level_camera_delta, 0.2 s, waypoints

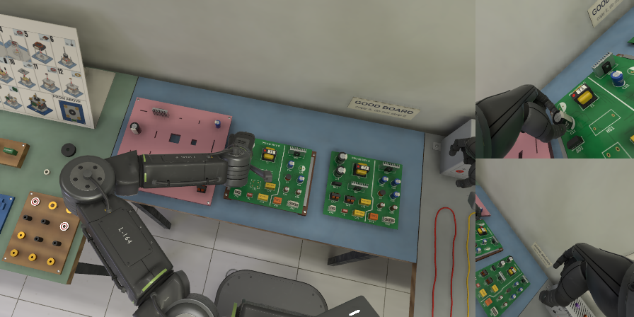R 399 652 206, 0 100 0, -4 0 100, 29, tips 13 10 104, 12 68 105, 6 37 63, -8 34 56, -18 32 50. L 23 948 337, 1 100 1, -19 2 -98, 10, tips 13 -24 104, 13 -55 105, 6 -37 53, -9 -36 47, -18 -35 42. Base. Camera 1009, 0 95 32, 100 0 0

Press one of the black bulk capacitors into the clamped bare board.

R500500500500500500501t500500500i500500500m500500500r500500499l500500500 L499505500500499500490t502488497i501512496m500500500r500500500l500500500 B500500500
